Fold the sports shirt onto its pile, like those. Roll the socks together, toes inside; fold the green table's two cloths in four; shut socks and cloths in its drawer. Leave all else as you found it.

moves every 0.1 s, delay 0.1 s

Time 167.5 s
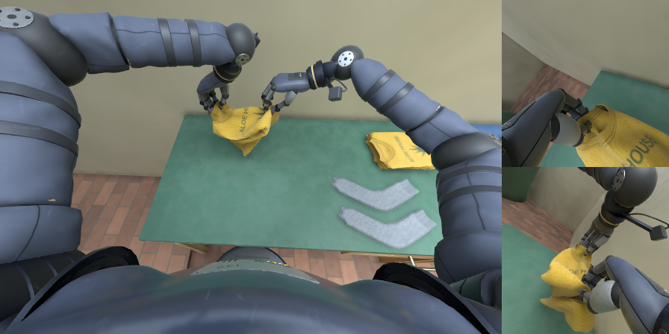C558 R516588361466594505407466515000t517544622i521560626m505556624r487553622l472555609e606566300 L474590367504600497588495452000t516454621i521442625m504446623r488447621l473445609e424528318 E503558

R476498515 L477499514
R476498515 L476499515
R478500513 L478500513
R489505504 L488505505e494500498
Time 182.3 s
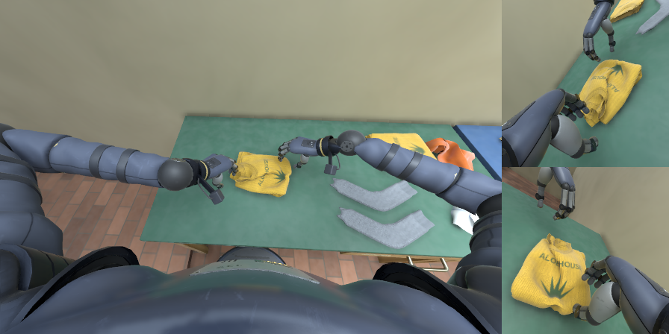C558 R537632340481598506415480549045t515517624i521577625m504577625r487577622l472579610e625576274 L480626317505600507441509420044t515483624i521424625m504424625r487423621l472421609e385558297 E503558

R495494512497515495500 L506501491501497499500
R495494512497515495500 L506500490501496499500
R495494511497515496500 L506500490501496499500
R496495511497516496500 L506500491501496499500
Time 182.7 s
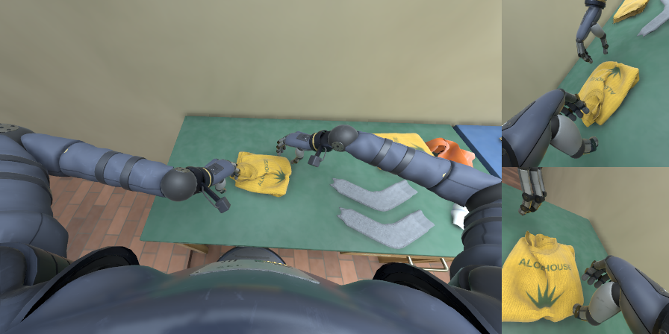C558 R535630344488599505427488567045t515517624i521577625m504577625r487577622l472579610e622576278 L483626313506599509445511417044t515483624i521424625m504424625r487423621l472421609e388562299 E503558

R496495512497516495500 L504500494
R495495511498514496500
R497497507499509497500 L500501500
hold
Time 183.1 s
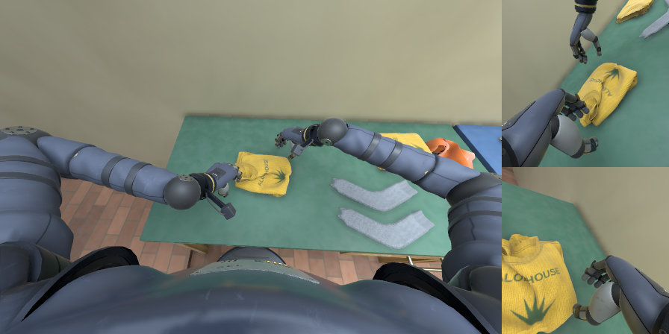C558 R533627349495600502443495582045t515517624i521577625m504577625r487577622l472579610e617578284 L485626311506599510448512415044t515483624i521424625m504424625r487423621l472421609e390565300 E503558

hold
hold
hold
hold
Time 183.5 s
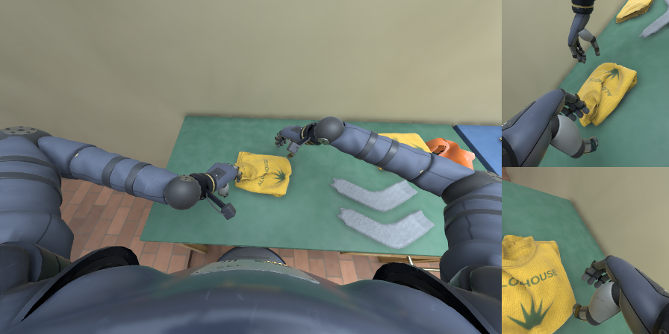C558 R533627350497600502446496584045t515517624i521577625m504577625r487577622l472579610e616579285 L485627311506599510448512415044t515483624i521424625m504424625r487423621l472421609e390565300 E503558

R499501499
hold
hold
hold
R497501502498504499500 L513502502501497500500
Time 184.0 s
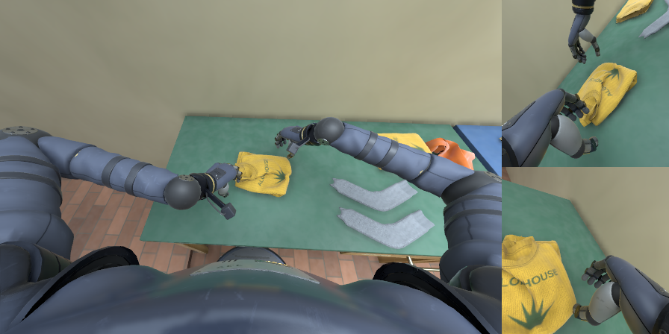C558 R533628350497600502446496584045t515517624i521577625m504577625r487577622l472579610e616579284 L485627311506599510448512415044t515483624i521424625m504424625r487423621l472421609e390565300 E503558

R494503504496509498500i500499500 L527504503501494500500e536515525
R493504506496511498500 L534505503501494500500e545517527
R494504505496512498500t501501500i500501500r500499500l500499500 L534505504501494499500m500499500l500499500e544517521
R493504504496512498500i500499500m500499500e486502513 L533505503502494499500
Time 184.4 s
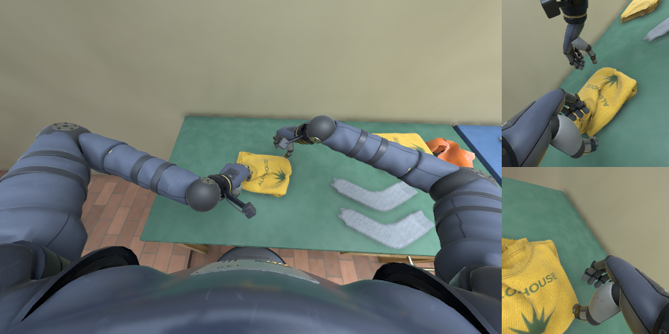C558 R531629351499600497456502590045t515517624i521576625m504577625r487577622l472579610e612580287 L495628312506599512455513412044t515483624i521424625m504424625r487423621l472421609e402570308 E503558

R492503504496511498500i500500501 L533504502502494499500
R493503505496511497500t500505499i500498500 L533504502501494499500
R494504505495511497500t499500500i500501500 L533505503501494500500
R493504504495511498500t499500500i500499500 L533505503502493500500e542513506
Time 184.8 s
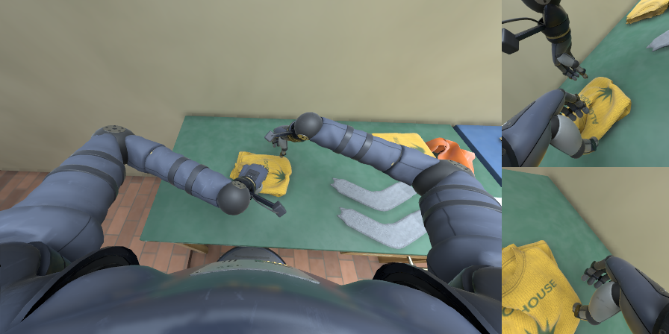C558 R528630353501600491473509596041t515520624i521576625m504576625r487576622l472578610e606581293 L510630314506599514463515408045t515483624i521424625m504423625r487423621l472420609e420577314 E503558

R493505504496510498500t500498501 L531505503502494499500e539510503
R495508502498506499500 L522509502
R497513500 L511513501
R497516499 L506515500500500500500
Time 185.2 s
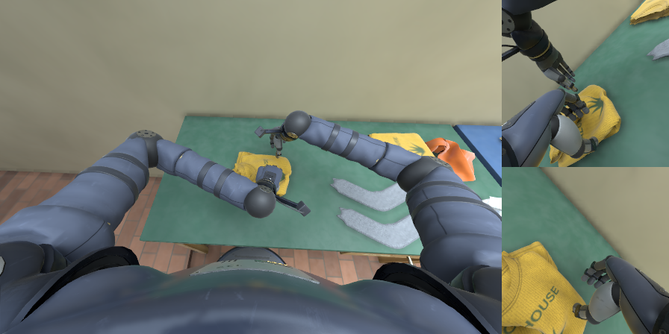C558 R526633354502599486484514598043t515518625i521575626m504576625r487576622l472578610e600583297 L520634315505599516469517406045t515483624i521424625m504423625r487423621l472420609e435582315 E503558

R497515500 L506515500
R498515500 L506515501
R499515499 L505515501
R499514499 L503514500e504504498
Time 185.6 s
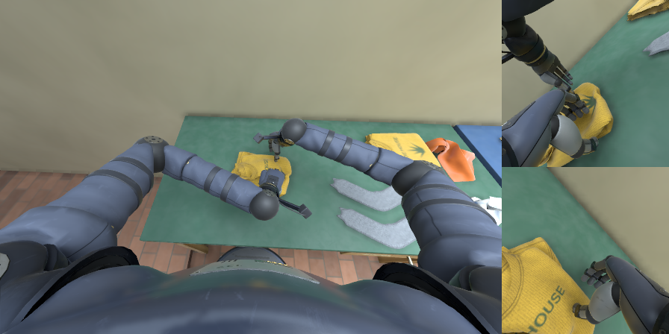C558 R525640354502599486484514598043t515518625i521575626m504576625r487576622l472578610e598586296 L523640315505599516469517406045t515483624i521424625m504423625r487423621l472420609e438586314 E503558

R499511500 L501511500
R500510500 L499510500
R500510500 L499510500
R500508500 L500508500
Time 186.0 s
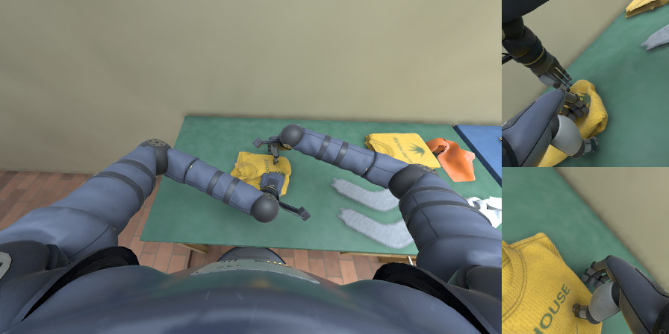C558 R525645354502599486484514598043t515518625i521575626m504576625r487576622l472578610e598588295 L524645315505599516469517406045t515483624i521424625m504423625r487423621l472420609e439588313 E503558

R500505500 L500505500
R500503500 L500503500
R500503500 L500503500
R500504500 L500503500
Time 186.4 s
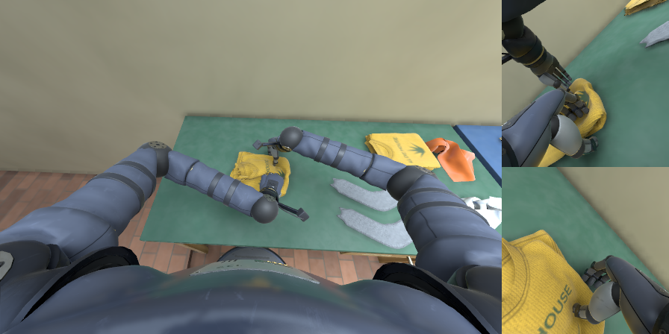C558 R525647354502599486484514598043t515518625i521575626m504576625r487576622l472578610e597590294 L524647315505599516469517406045t515483624i521424625m504423625r487423621l472420609e438589312 E503558

R500504500 L500504500i500499500
Rt500501499
Lt501501500
hold
hold
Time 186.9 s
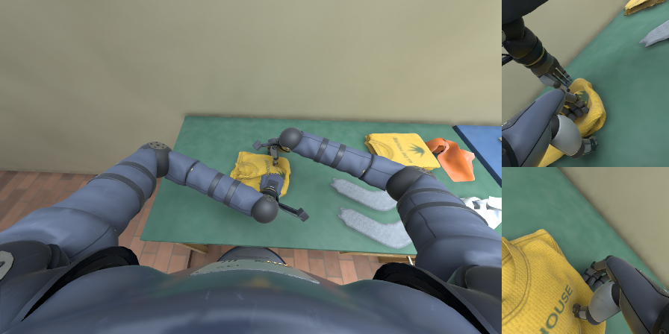C558 R525648354502599486484514598043t515518624i521575626m504576625r487576622l472578610e597590295 L524648315505599516469517406045t514482624i521423625m504422625r487423621l472420609e439589312 E503558

Lt502502501m500501500
Ri500501500
R501502500t500502501i500499500m500498500r500498500 Lt502500501i500501500m500502500r500501500l500501500
Rt500503500i500498499m500499499r500493500l500493500 Lt501497500i500502500m500501500r500505500l500506500
R501502499t501510499i500494499m500497499 L500504501501500500500t501490499i500505500m500502500
Rt501516497i500491499m500496499 Lt502484497i500508499m500504499r500505500
R501502499500501499500t502521495i500489498m500495499r500498500 L500504502502499500500t502480496i500510498m500505499l500502500
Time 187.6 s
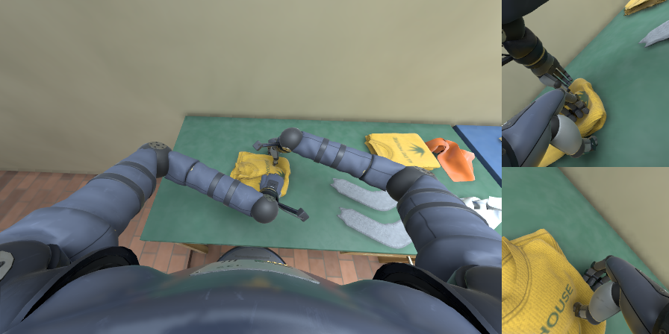C558 R525648354502599486484514598036t515521624i521571625m504574625r487570622l472572610e597590295 L524648315505599516469517406039t515479624i521426625m504424625r487427621l472426609e439589312 E503558

Rt501518495i500491498m500494499r500497500l500497500 Lt501486497i500509498m500506499r500504500l500503500
R500501499500500500500t501514496i500493498m500494499r500496500l500496500 L500501500501500499500t501488497i499510498m500507499r500504500l500505500
Rt501509498i500495500m500495500r500496500l501495500 L499501500i499508499m500507499r500505500
R500500499t501507499i500495500m500496500r500496500l501496500 L499501500501500500500t500493498i500507499m500506499r500504500l501504500
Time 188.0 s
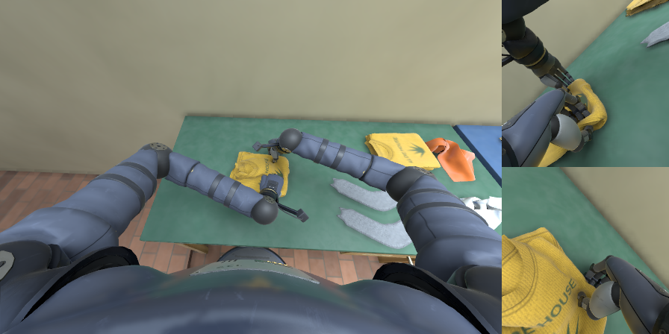C558 R525648353502599486484515598010t516538620i521561623m504567623r487566622l472569610e597590294 L524648316506598519470520407013t516461620i521435624m504430624r487431621l472430609e439590312 E503558

R500500499499500500500t501507499m500497500r500496500l500496500 L500501501t500494499i500507499m500505500r500504500l501504500
Rt500507498i500495499m500496500r500496500l500496500 L500502501501500500500t500495499m500505500r500504500l500504500
R500501500t500508498i500494499m500496500r500496500l500496500 Lt501495499i500506499m500505500r500504500l500504500
R500501499m500496499r500496500l500497500 Lt501495498i500507498m500505499r500504500l500504500
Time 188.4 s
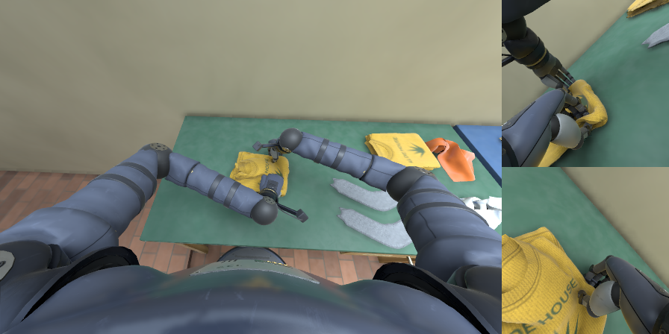C558 R525648352502599485484515598005t516541620i521559624m504562624r487562622l472563610e597590294 L524648317506598520470521407005t516457620i521438624m504435624r487436621l472434609e439590311 E503558

Rt501509497i499493498m500496499l500497500 L500502500500500500500t501494498m500505499r500504500
R500501499t501510497i499492498r500497500l500497500 L500502500501500500500i500508498m500505499l500502500
Rm500497500 Ll500502500
Rm500497500r500498500l500498500 Lt501493498m500504499r500502500
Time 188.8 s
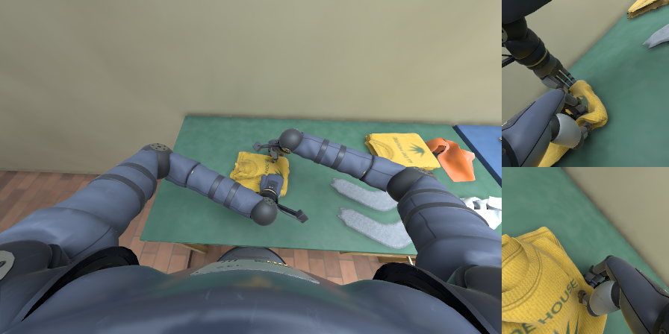C558 R525648352502599485484515598002t516542621i521558624m504560623r487558622l472560610e597590294 L524648317507597522470523407002t516456620i521440624m504437624r487439622l472438609e439590311 E503558

Rt501510496i500491497m500496499r500497500l500498500 Li499508498m500505499r500502500l500502500
Rt501511496i500490497m500496499l500498500 Lr500503500
Rt501512496m501496499 Lt500492497i499509498l500502500
Rl500499500 Lm501505498r500503500
Rt501513495i499489496m501495498r500499500l500498500 Lt501491496i500510497m501505498
Rr500498500 Lm500506499l500501500
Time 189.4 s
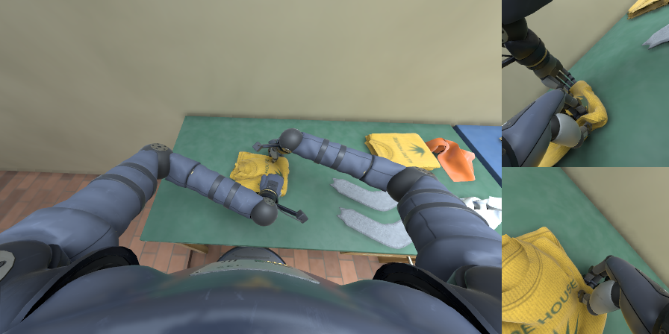C558 R525648352502599485484515598002t516542622i521558625m504559625r487555622l472557610e597590294 L524648317507597522470523407002t516456621i520440625m504439624r487442622l472441609e439590311 E503558

Lt501490496m500505499
Rm500495498 Lr500502499
Lm500505498l500501500
Li500510497r500503499
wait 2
Ri499488496 Lt501489496m501506498
Rm500495498 Li499510496
Rt501514494
Rl500499500 Li499511496l500501500
Rm500495498
R500501500 L499502500
R500497500r500499500 L499498500
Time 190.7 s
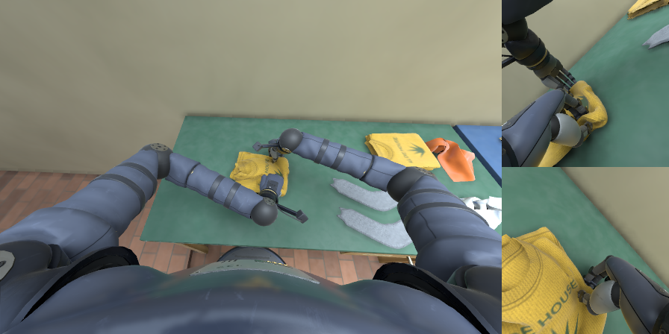C558 R525648352502599485484515598001t516542622i521558625m504558625r487553622l472554610e597590294 L524648317507597522470523407001t517456621i521440625m504440625r487444622l472443609e439590311 E503558

R500493500 L499494499e500495503
R500490500 L500491499e501494504
R500489500 L500489500t500489495e500494504
R500488501m501495498 L500488500
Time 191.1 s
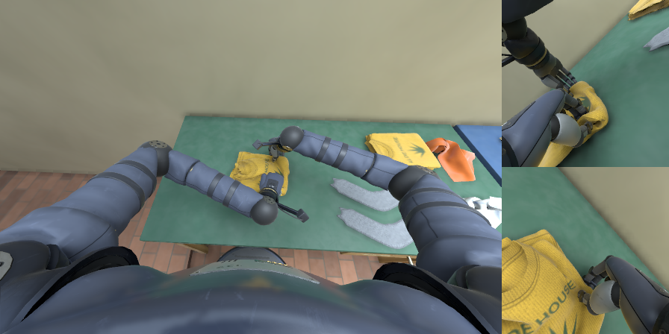C558 R525645352502599485484516598001t516542622i521558625m504558625r487552622l472554610e598589294 L524645316507597521470522407000t517456621i521440625m504441625r487445622l472444609e439588312 E503558

R500488501e501492504 L500489500
R500489500 L500489500
R500489500m500495498 L500489500
R500489501 L500489500
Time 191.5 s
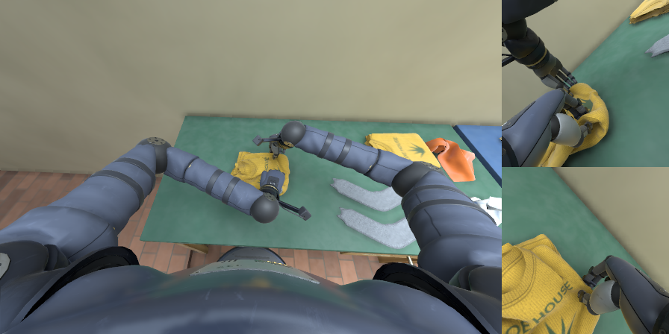C558 R525640352502599485484516598001t516542622i521557625m504557625r487552622l472554610e599587295 L524640317506597521470522407000t517456621i521440625m504441625r487445622l472444609e439587313 E503558

R500488501 L500488500
R500485501 L500485500
R500481502 L500482501e501490505
R500480502 L500480502e501488506
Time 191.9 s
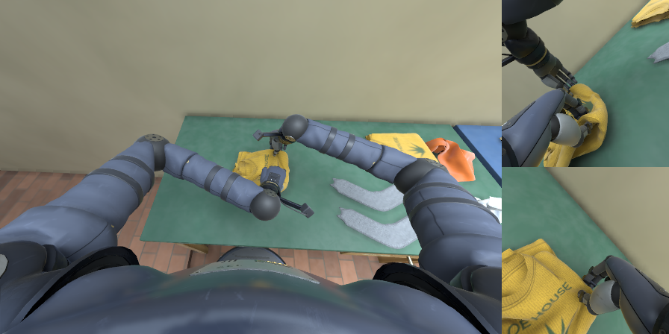C558 R525634353502599485484515598001t516542622i521557625m504557625r487552622l472554610e599585296 L524634317507597521470522407000t517456621i521440625m504441625r487445622l472444609e439585314 E503558

R500480502 L501479502
R500480502 L501479502
R500479503 L500479501
R500479502 L500480501
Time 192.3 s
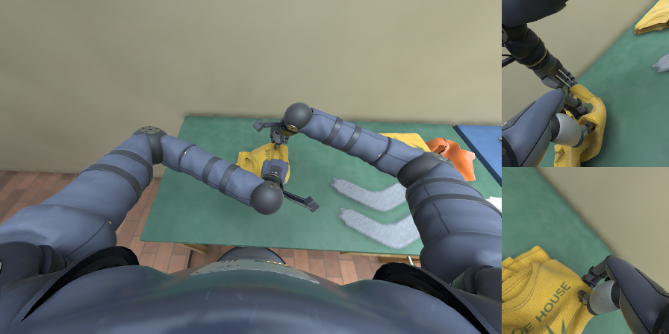C558 R525625354502599485485515598001t516542622i521557625m504557625r487552622l472554610e599581298 L524625318507597521470522407000t517456621i521440625m504441625r487445621l472444609e439580316 E503558

R500479502 L500480502e501488505
R500480502 L500480502
R500479503 L500479502
R500479502e499487506 L501479501
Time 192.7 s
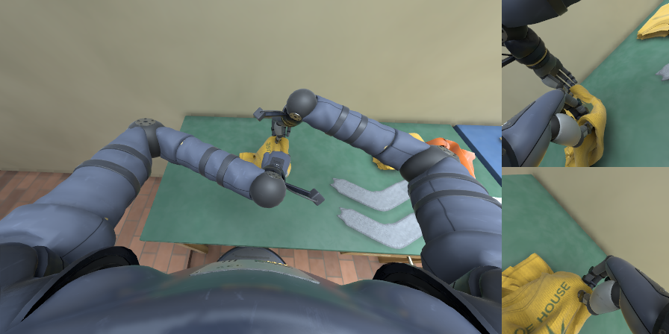C558 R525617355502599485485515598001t516542622i521557625m504557625r487552622l472554610e599578300 L524617319507597521470522407000t517456621i521440625m504441625r487445621l472444609e439576318 E503558

R500480502 L500479501
R500480502 L500480502
R500479502 L500480502
R500479503 L500479502
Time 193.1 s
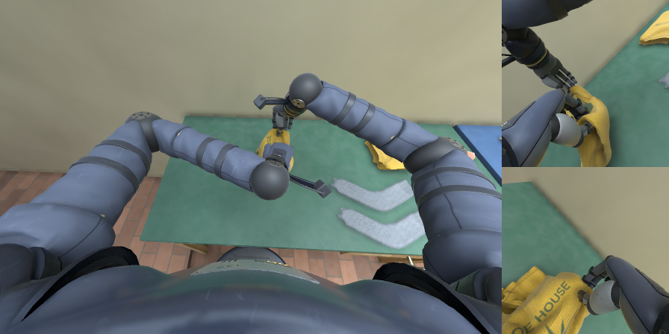C558 R525608355502599485485515598001t516542622i521557625m504557625r487552622l472554610e599573302 L524608319506597521470522407000t517456621i521440625m504441625r487445621l472444609e440572319 E503558

R500481502 L500481501e501487504
R500488501 L501488500
hold
L500500500
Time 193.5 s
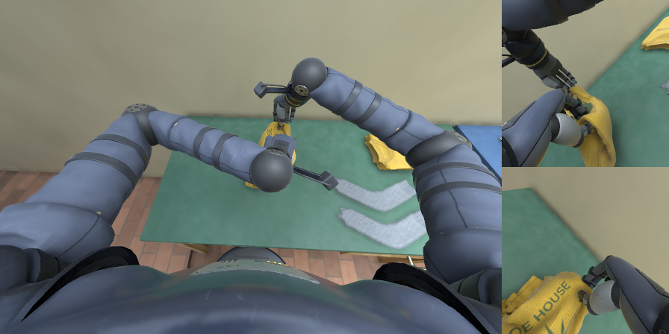C558 R525602356502599485484515598001t516542622i521557625m504557625r487552622l472554610e598569304 L524601320507597521470522407000t517456621i521440625m504441625r487445621l472444609e440568321 E503558

hold
hold
hold
R500499500
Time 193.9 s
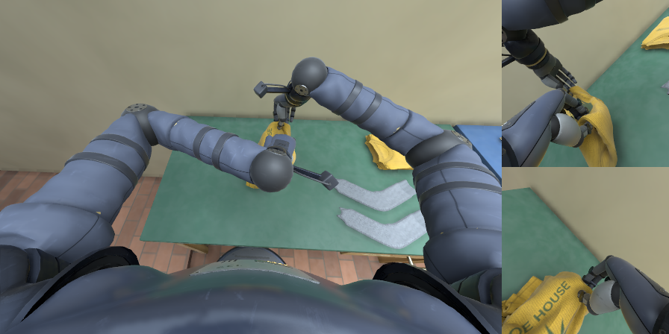C558 R525602356502599485484515598001t516542622i521557625m504557625r487552622l472554610e598569304 L524602320506597521470522407000t517456621i521440625m504441625r487445621l472444609e440568321 E503558

hold
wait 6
R500492500 L500492500
R500485501 L500485500
R500482501 L500482499
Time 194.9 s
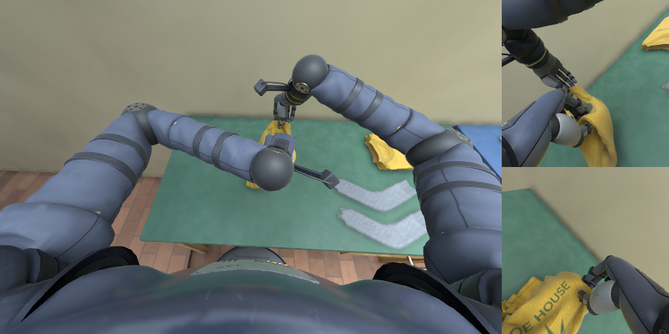C558 R525599356502599485485515598001t516542622i521557625m504557625r487552622l472554610e598569304 L524600320506597521470522407000t517456621i521440625m504441625r487445621l472444609e440567321 E503558

R500483500 L500482499
R500482500 L500482500e501481504
R500482501 L500482500e500472505
R500482501 L500482500e500470504
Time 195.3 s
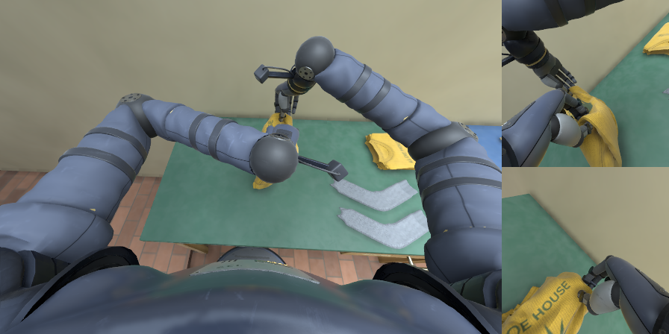C558 R525592357502599485485515598001t516542622i521557625m504557625r487552622l472554610e597565305 L524592320507597521470522407000t517456621i521440625m504441625r487445621l472444609e441562322 E503558

R500483500 L500483499e499473503
R499489500 L500490499e501482501
L500496499e499493501
R500500500i500488496 Le501499500
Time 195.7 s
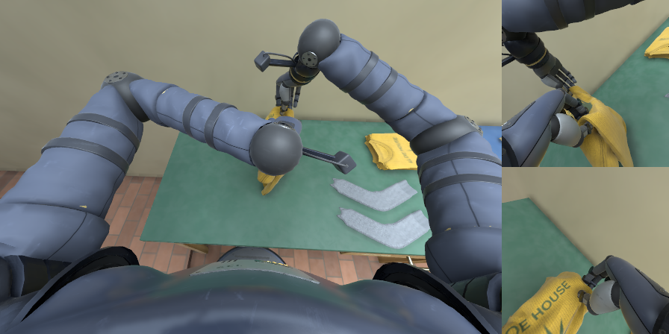C558 R525586357502599485485515598001t516541622i521557625m504557625r487552622l472554610e597562307 L524587320506597522470522407000t517456621i521440625m504441625r487445621l472444609e441551323 E503558

Re501497500
Rt501515494
Rm500495498l500499500
Rr500499500
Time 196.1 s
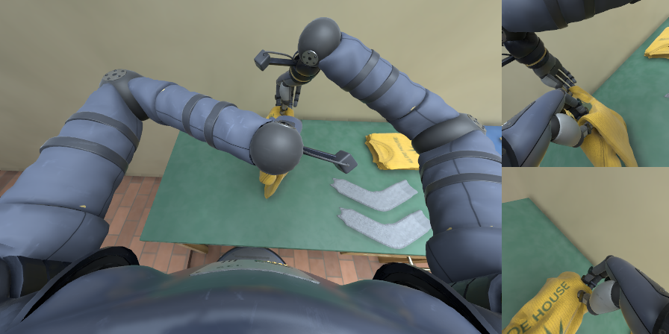C558 R525586357502599485485515598000t516541622i522557626m504557625r487552622l472554610e597561307 L524587320506597521470522407000t517456621i521440625m504441625r487445621l472444609e441551323 E503558

Ri498488495
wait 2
Rm501495498
hold
L500500500
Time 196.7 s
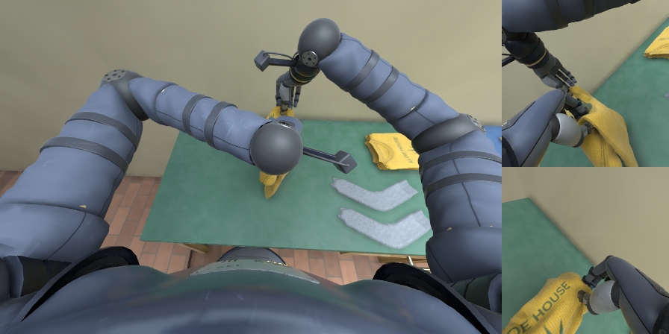C558 R525586357502599485485515598000t516541622i520557625m504556625r487551622l472553610e597561307 L524587320506597521470522407000t517456621i521440625m504441625r487445621l472444609e441551323 E503558

B500500496
B500500490
B500500482
B500500475
B500500469
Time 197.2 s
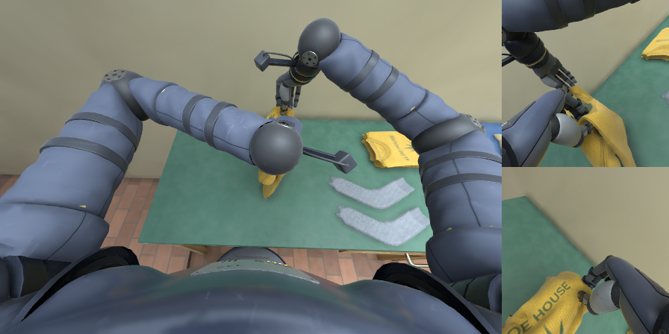C558 R525586357502599485485516598000t516541622i520557625m504556625r487551622l472553610e597561306 L524587320507597521470522407000t517456621i521440625m504441625r487445621l472444609e442551323 E503558

R501500500 B500500463
L501499499 B500500457
R501499500 B500500450
B500500445
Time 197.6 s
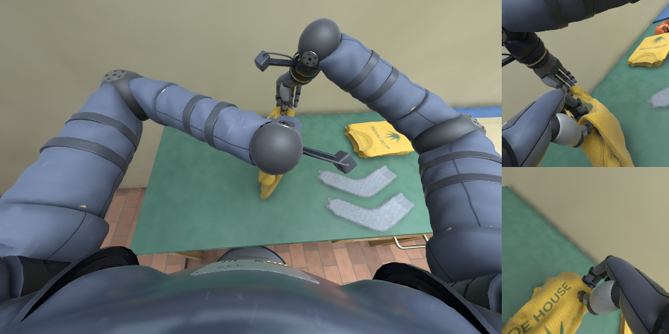C558 R525586357502599485485516598000t516541622i520557625m504556625r487551622l472553610e597561306 L524587320506597521470522407000t517456621i521440625m504441625r487445621l472444609e442551323 E503558

B500500440
R501500499 B500500435
B500500430
L501500499500501500500 B500500427
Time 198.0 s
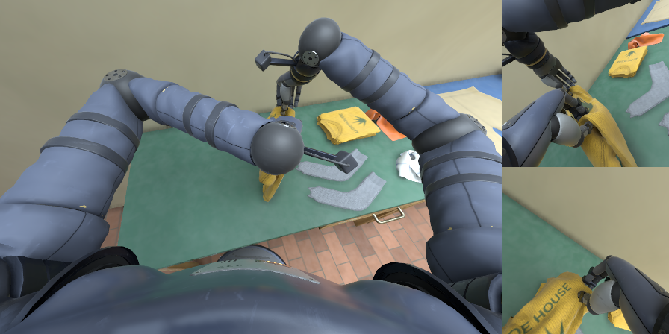C558 R526586357502599485485516598000t516541622i520557625m504556625r487551622l472553610e597561306 L525586320506597521470522407000t517456621i521440625m504441625r487445621l472444609e442551323 E503558

B500500424
B500500420
B500500417
Rt502516494 B500500416
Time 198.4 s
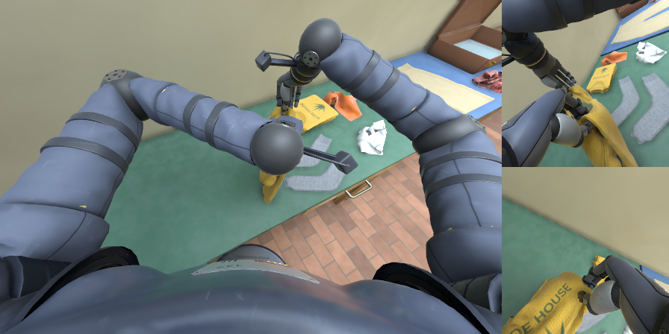C558 R526586357502599485485516598000t516541622i520557625m504556625r487551622l472553610e597561306 L525587320507597521469522408000t517456621i521440625m504441625r487445621l472444609e442551323 E503558

B500500415
B500500414
B500500413
Ri500487496 B500500413
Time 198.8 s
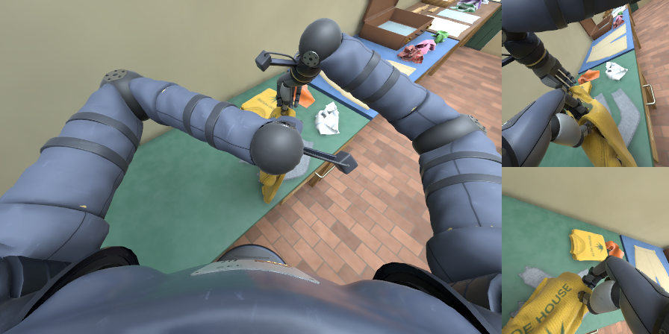C558 R526586357502599485484516598000t515542623i520557625m504556625r487551622l472553610e597561306 L525587320507597521469522407000t517456621i521440625m504441625r487445621l472444609e442551323 E503558

B500500414
Ri500487495r500499500l500499500 B500500416
Rt502517493i499487495m500494498 B500500419
B500500421
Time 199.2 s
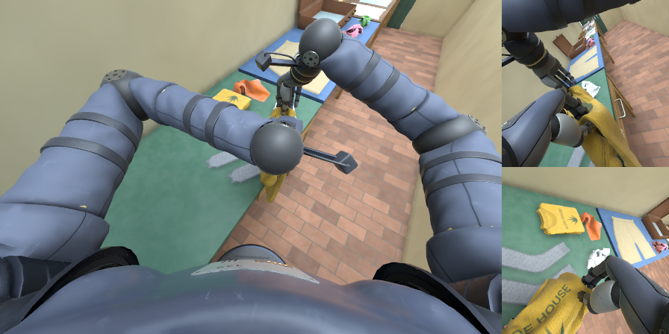C558 R526586357502599485484516598000t516541623i522556626m504556625r487551622l472553610e597561306 L525587320507598521469522407000t517456621i521440625m504441625r487445621l472444609e442551323 E503558

B500500424
B500500427
B500500432
B500500436
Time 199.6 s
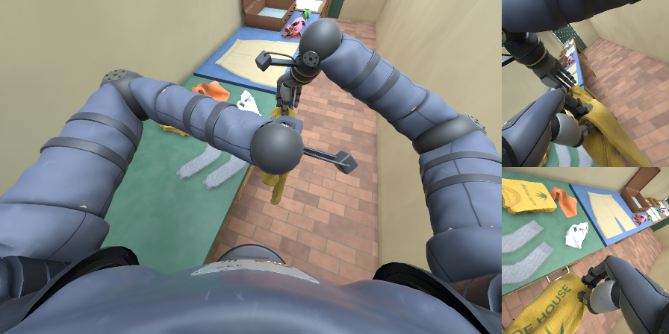C558 R526586357502599485484516598000t515541623i521556626m504556625r487551622l472552610e597561306 L525587320507597521469522407000t517456621i521440625m504441625r487445621l472444609e442551323 E503558

B500500441
L499500500 B500500447
B500500453
Lr500501500 B500500458
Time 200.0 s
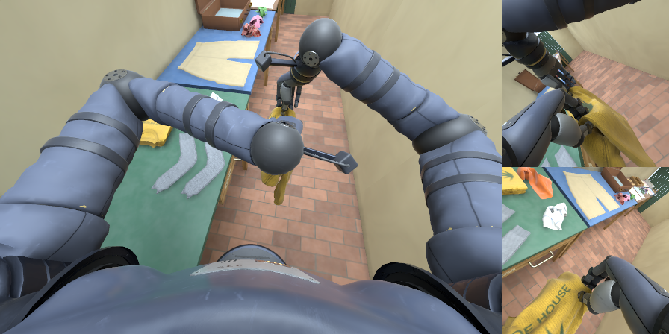C558 R526586357502599485484515598000t515541623i521556626m504556625r487551622l472552610e597561306 L525587320507597521469522408000t517456621i521440625m504441625r487445621l472444609e441551323 E503558

B500500464
R499500500 L499499500 B500500471
B500500478
B500500485
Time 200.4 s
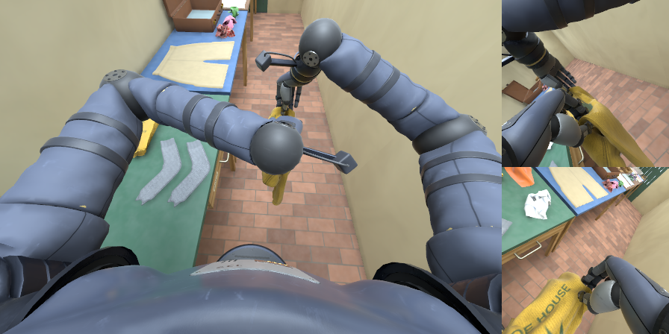C558 R525586357502599485484515598000t515541623i521556626m504556625r487551622l472552610e597561306 L525587320506597521469522407000t517456621i521440625m504441625r487446621l472444609e441551323 E503558

R498499500 L498500499 B500500491
B502500497
L499500500500499500500 B507500500
B514500501
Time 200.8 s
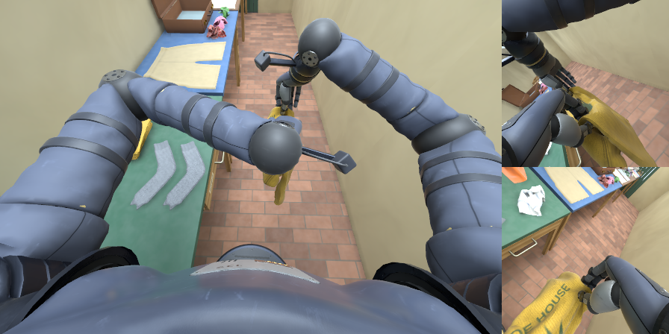C558 R525586357502599485484515598000t515541623i521556626m504556625r487551622l472552610e597561307 L524587320507597521469522408000t518456621i521440625m504441625r487446621l472444609e441551323 E503558

B522500501
B531500501
B539500500
B546500500
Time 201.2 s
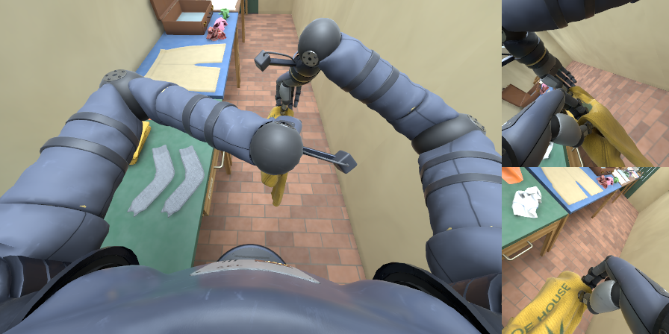C558 R525586357502599485484515598000t515541623i521556626m504556625r487551622l472552610e597561307 L524586320506597522470523407000t518456621i521440625m504441625r487446621l472444609e441551324 E503558

R500501502 B551500500
B557500501
B562500500
B566500500
